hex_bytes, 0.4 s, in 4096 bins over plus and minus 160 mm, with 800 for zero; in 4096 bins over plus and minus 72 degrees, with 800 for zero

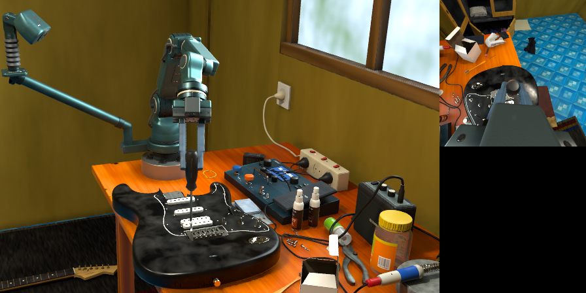R -45 431 1084, 4 78 -63, -100 0 -7, 23. Camera 1359, 1 34 94, 100 -3 0

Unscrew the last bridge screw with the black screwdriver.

80680C80665D803A0EFFF
